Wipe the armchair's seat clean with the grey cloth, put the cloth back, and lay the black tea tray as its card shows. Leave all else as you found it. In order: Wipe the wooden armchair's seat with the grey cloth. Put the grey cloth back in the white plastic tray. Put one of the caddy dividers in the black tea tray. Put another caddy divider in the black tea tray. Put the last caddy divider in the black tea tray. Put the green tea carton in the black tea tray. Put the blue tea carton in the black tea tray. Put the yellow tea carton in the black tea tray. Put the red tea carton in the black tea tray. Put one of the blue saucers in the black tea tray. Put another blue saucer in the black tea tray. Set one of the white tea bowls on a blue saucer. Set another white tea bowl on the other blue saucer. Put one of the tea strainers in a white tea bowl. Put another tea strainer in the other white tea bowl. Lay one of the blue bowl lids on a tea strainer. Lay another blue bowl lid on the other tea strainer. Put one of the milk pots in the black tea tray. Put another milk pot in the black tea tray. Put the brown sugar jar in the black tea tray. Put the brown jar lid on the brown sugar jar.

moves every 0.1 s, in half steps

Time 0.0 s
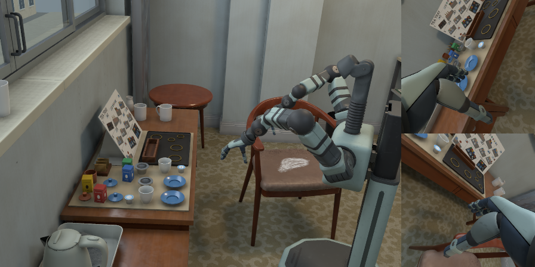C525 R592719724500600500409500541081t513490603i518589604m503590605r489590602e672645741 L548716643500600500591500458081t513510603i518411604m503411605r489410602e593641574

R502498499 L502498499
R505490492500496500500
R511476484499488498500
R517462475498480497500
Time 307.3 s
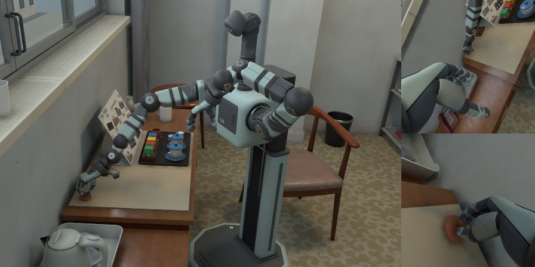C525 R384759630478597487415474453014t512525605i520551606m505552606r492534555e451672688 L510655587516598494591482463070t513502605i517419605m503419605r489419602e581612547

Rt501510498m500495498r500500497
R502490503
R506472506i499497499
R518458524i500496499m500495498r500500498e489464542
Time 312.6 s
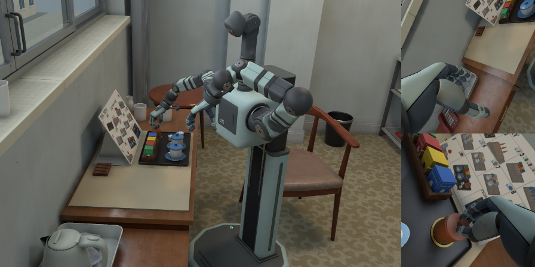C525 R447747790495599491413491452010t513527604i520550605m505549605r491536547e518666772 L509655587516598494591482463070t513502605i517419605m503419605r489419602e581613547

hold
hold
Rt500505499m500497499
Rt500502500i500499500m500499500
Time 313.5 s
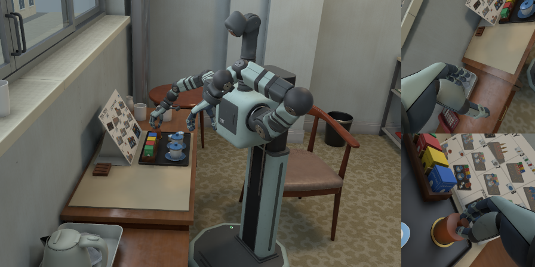C525 R448747790495599491413491452013t512526604i520551605m505551605r491536547e518666772 L510655587516598494591482463070t513502605i517419605m503419605r489419602e581613547

Rt500493500i500507500m500508500r500499502
Rt500493500i500508500m500509500r500499504
Rt500495500r500499504
Rm500503500r501499505
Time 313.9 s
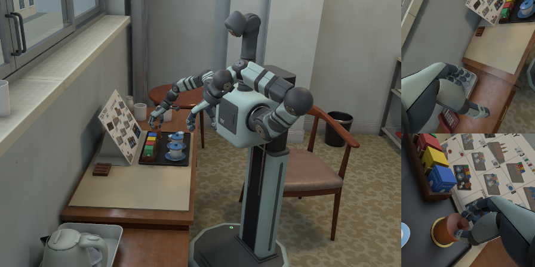C525 R447747790495599491413491452028t512519604i520559605m505560605r491535551e518666772 L510655587516598493591482463070t513502605i517419605m503419605r489419602e581613547

Rr501499504
R502496499r500499504
R502484499
R502472499r500500501
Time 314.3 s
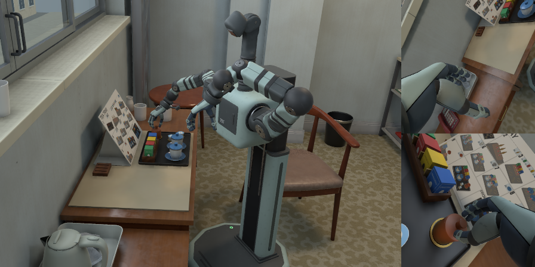C525 R447745790495599491413491452029t512518604i520560605m505560605r491534555e519666773 L510655587516598493591482463070t513502605i517419605m503419605r489419602e581613547

R502466499e509490499
R503468501
R502480499
hold
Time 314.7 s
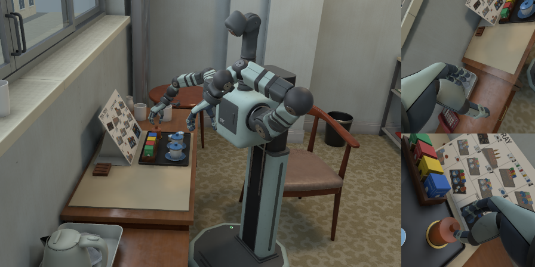C525 R448740790495599491413491452029t512518604i520560605m505560605r492534555e520664773 L510655587516598494591482463070t513502605i517419605m503419605r489419602e581613547

R502498499
hold
R502496496t500498500i500502500m500502500
R504484483t500495500i500506500m500505500
R506466468t500492500i500509500m500508500
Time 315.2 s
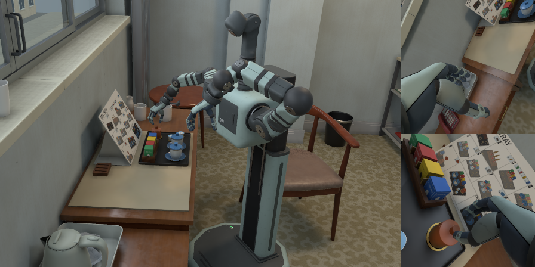C525 R448738788495599491413491452035t512516604i520563605m505563605r492534555e522663773 L509655587516598493591482463070t513502605i517419605m503419605r489419602e581613547

R507446448t501489500i500511500m500510500
R508432434t501488500i500511500m500511500
R509426428t500488500i500511500m500512500
R510424425t500490500i500509500m500510500
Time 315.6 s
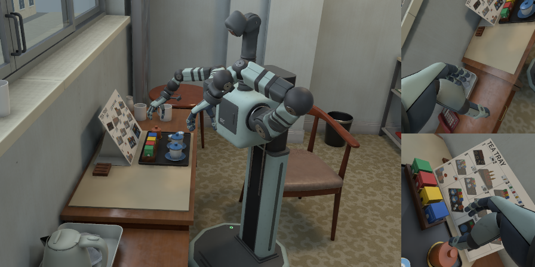C525 R449724774495600492413491452062t513502605i520577605m506576606r492534555e532659773 L510655587516598494591482463070t513502605i517419605m503419605r489419602e581613547

R509426428
R508432434e531494497
R506446446e522498498
R505460459
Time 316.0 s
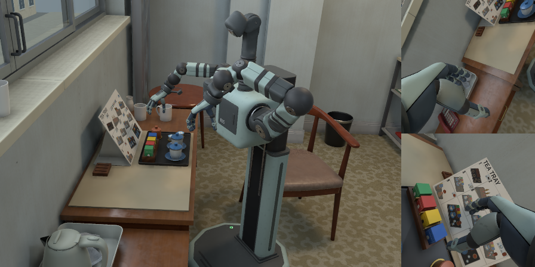C525 R451712762495600492413491452070t513498604i520580605m506581606r492534555e539656771 L510655587516598494591482463070t513502605i517419605m503419605r489419602e581613547

R505478478
hold
hold
R500500500
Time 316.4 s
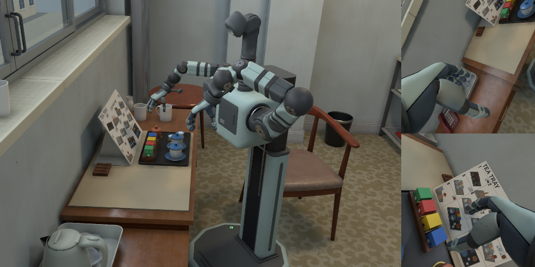C525 R451710760495600492413492452070t513498604i520580605m506581605r492534555e540656771 L510655587516598493591482463070t513502605i517419605m503419605r489419602e581613547

hold
hold
hold
hold
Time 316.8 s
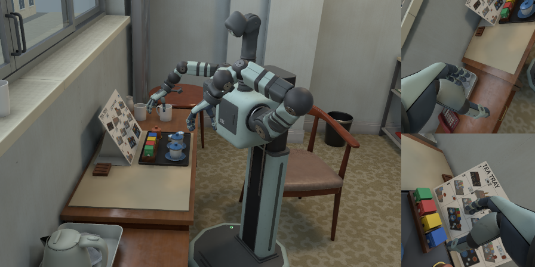C525 R451710760495600491413491452070t513498604i520580605m506581606r492534555e540656771 L510655587516598494591482463070t513502605i517419605m503419605r489419602e581613547

hold
hold
hold
hold
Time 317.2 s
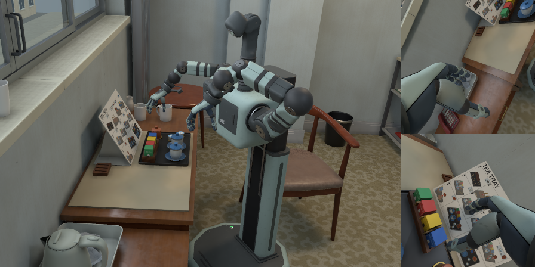C525 R451710760495599491413491452070t513498604i520580605m506581606r492534555e540656771 L510655587516598494591482463070t513502605i517419605m503419605r489419602e581613547

done
